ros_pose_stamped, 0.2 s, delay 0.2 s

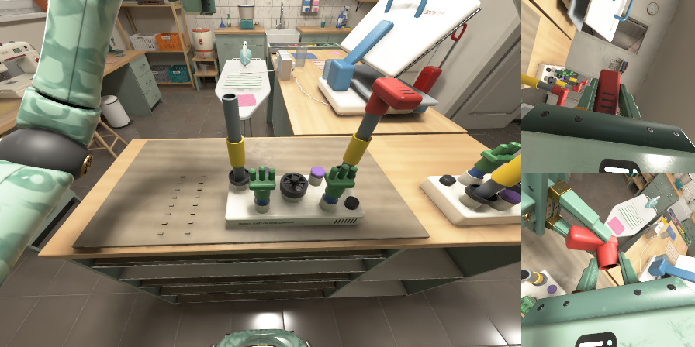R 578 -49 457, 74 27 -61, 66 -43 61, 36. L 589 -7 454, 32 -94 -7, 15 -2 99, 36. Base. Camera 165 -3 429, 69 -2 -72, -3 -100 0
right_pose: {position: {x: 0.5784, y: -0.0494, z: 0.4572}, orientation: {x: 0.730, y: 0.522, z: 0.426, w: 0.116}}
right_gripper: {position: 0.0360}
left_pose: {position: {x: 0.5887, y: -0.0074, z: 0.4536}, orientation: {x: 0.711, y: 0.170, z: 0.065, w: 0.679}}
left_gripper: {position: 0.0362}
base: {forward: 0.0000, left: 0.0000, turn_left: 0.000}

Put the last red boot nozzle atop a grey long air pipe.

right_pose: {position: {x: 0.5782, y: -0.0493, z: 0.4578}, orientation: {x: 0.730, y: 0.522, z: 0.425, w: 0.117}}
right_gripper: {position: 0.0529}
left_pose: {position: {x: 0.5884, y: -0.0075, z: 0.4529}, orientation: {x: 0.711, y: 0.170, z: 0.064, w: 0.679}}
left_gripper: {position: 0.0302}
base: {forward: -0.0001, left: 0.0001, turn_left: 0.000}
